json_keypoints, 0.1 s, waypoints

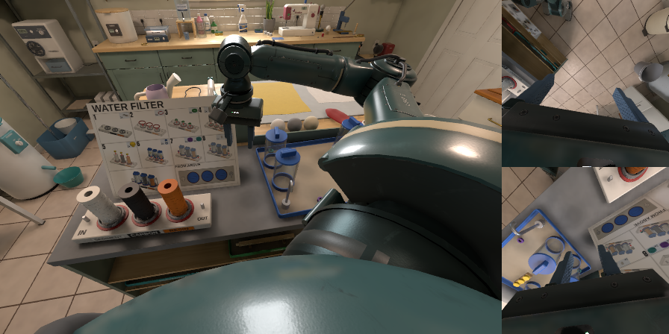R 392 -321 1086, 3 -4 -100, 82 57 1, 46. L 330 419 1207, 0 0 -100, 0 100 0, 110. Base. Head -45 46. Camera 86 -57 1402, 49 -49 -72, -71 -71 0
{"right": {"points": [388.3, -316.2, 1206.3, 365.1, -339.4, 1086.3, 419.5, -301.8, 1086.7]}, "left": {"points": [330.0, 419.1, 1326.5, 330.0, 483.9, 1206.4, 330.2, 353.9, 1206.6]}, "base": [0.0, 0.0, 0.000], "head": [-0.784, 0.798]}

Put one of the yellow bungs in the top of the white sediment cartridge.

{"right": {"points": [359.6, -386.5, 1194.6, 336.3, -409.9, 1074.6, 392.7, -375.3, 1075.2]}, "left": {"points": [330.0, 418.9, 1326.2, 330.0, 483.9, 1206.2, 330.2, 353.9, 1206.3]}, "base": [0.1, 0.0, 0.000], "head": [-0.782, 0.798]}
